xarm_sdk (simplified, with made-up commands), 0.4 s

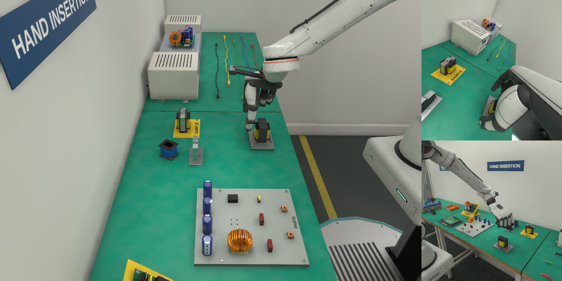R 542 -227 118, 12 -1 -99, -12 -99 0, 55, tips 21 14 176, 22 118 178, 9 62 105, -14 57 91, -30 55 84. Camera 766 660 690, -9 -80 -60, -99 11 1
arm.set_servo_cartesian([541.6, -227.2, 118.3, -179.8, -7.1, -6.7])
arm.set_gripper_position(343)
arm.move_thumb(21.2, 14.0, 176.5)
arm.move_index(21.6, 118.5, 177.9)
arm.move_middle(8.7, 62.0, 104.8)
arm.move_ring(-13.9, 57.3, 90.8)
arm.move_little(-30.3, 55.2, 83.6)

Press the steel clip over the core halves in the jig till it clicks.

arm.set_servo_cartesian([637.2, -201.5, 114.5, -179.5, -3.3, -6.4])
arm.set_gripper_position(339)
arm.move_thumb(21.3, 13.3, 176.5)
arm.move_index(21.6, 118.6, 177.9)
arm.move_middle(8.7, 62.0, 104.6)
arm.move_ring(-13.9, 57.3, 93.8)
arm.move_little(-29.5, 55.5, 84.9)
